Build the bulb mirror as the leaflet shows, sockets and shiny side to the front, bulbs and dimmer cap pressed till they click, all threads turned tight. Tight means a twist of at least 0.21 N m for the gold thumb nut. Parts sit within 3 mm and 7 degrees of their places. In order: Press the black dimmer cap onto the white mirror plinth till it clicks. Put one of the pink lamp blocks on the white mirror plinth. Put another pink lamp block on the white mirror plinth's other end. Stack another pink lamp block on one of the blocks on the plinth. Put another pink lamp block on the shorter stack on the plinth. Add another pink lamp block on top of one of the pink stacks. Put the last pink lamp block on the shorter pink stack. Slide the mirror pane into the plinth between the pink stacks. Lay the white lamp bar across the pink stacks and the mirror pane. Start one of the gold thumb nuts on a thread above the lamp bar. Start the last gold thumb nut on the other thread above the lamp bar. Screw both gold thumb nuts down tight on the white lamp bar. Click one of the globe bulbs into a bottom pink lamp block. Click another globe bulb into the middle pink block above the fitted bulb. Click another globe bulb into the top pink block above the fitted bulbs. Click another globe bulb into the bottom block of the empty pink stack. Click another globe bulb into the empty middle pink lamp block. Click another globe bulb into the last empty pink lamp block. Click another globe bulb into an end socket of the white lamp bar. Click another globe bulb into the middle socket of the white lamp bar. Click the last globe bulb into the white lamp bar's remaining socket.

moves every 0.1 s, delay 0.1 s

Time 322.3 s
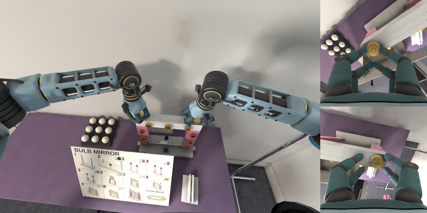C551 R535620327499599515600500508044t519470631i519531631m481531631r481470631e603569283 L474621331500600498577499436020t519518630i519481630m481496626r481505626e407556296 E498552

Li502546465
Li502546465
Li502546465
Li502546465
R499497498499500500500t500501500i500498500m500497499r500503499 L499498497501501500500i502546465
R499491499497500500500t500508499i500488498m500487497r500513498 L498498497501503500500i502546465
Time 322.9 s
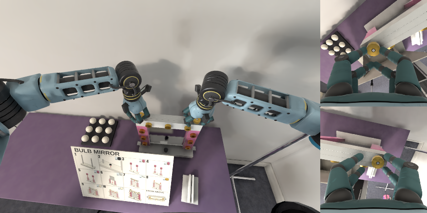C551 R535620327499599515600500508043t519470631i519530631m481530631r481470631e603569283 L474621331500600498577499436020t519518630i519481630m481496626r481505626e407556296 E498552

R500486498494497499500t500516496i500476493m500475492r500524493 L498498497500506500500i503546465
R503485496493490498500t500500501i500501501m500502501r500498501 L498498498500509499500i503546465
R507488494492478498500i500508502m500509502r500491502 L497498498500512499500i503546465
R511492494492461497500t500492502 L497498498500513499500i503546465
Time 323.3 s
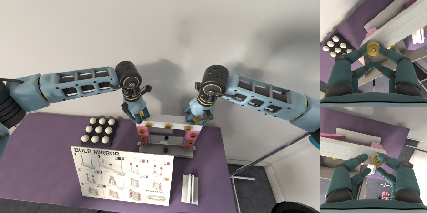C551 R535617327499599510600500510019t519481629i519516628m481514628r481485628e602567285 L474621331499600499574499433020t519518630i519481630m481496626r481505626e407556296 E498552

R513496495493447497500 L497498498500514500500i503546465
R513500497496437498500 L497498498500514500500i503546465
R511503499498435499500 L497498499500514500500i503546465
R508504501500440500500 L498498499500514500500i503546465
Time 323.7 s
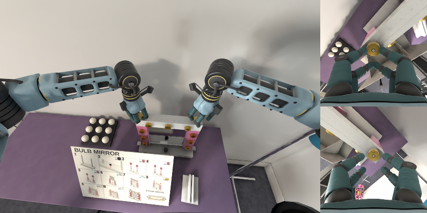C551 R539615326500600501578500562038t519473631i519527631m481527631r481473631e603565284 L473621332500600498562499422020t519518630i519481630m481496626r481505626e407556296 E498552

R504504502500453500500 L498498498500512500500i503546465
R501503502500472500500 L498498498500508499500i503546465
R500501500 Li503546465
Li503546465
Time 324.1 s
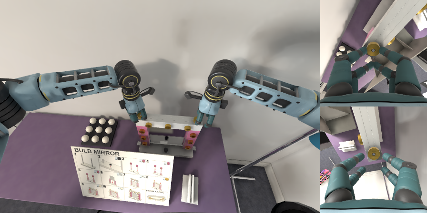C551 R541617327500600500529500596038t519473631i519527631m481527631r481473631e604565283 L473621332499600498551499414020t519518630i519481630m481496626r481505626e407555296 E498552

Li503546465
Li503546465
Li503546465
Li503546465
R500499498 Li504546465
Li504546465
Li504546465
Li504546465
Li504546465
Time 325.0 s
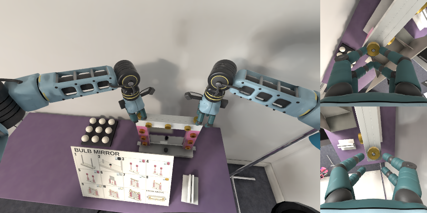C551 R542617327500600500527500596038t519473631i519527631m481527631r481473631e605565283 L473621333500600498551499414020t519518630i519481630m481496626r481505626e407556296 E498552

Li504546465
Li504546465
R499500498 L499498497500504500500i504546465
R499503498 L498498498500507500500i504546465
R499505497 L498498498500511500500i504546465
R500506497 L498498499500514500500i504546465
R500506498 L498498499500516499500i504546464
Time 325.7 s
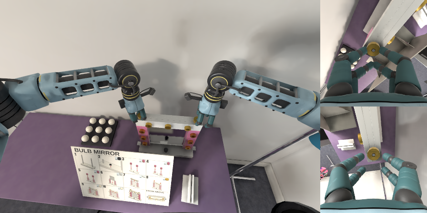C551 R542618327500600500527500596038t519473631i519527631m481527631r481473631e604565283 L473621333500600498546499411020t519518630i519481630m481496626r481505626e407555296 E498552

R499505498 L498498499500517499500i504546464
R499504498 L498498499500517499500i504546464
L498498499500518500500i504546464
L499498499500514500500i505546464
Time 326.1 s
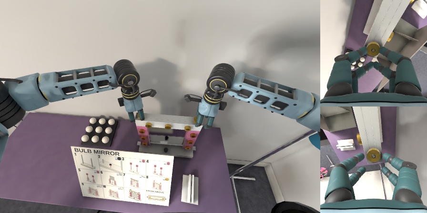C551 R542620327500600500527500596038t519473631i519527631m481527631r481473631e604566282 L473621333500600498529499404020t519518630i519481630m481496626r481505626e407555296 E498552

R499500498 L499498498i505546464
Li505546464
Li505546464
R500499498 Li505546464
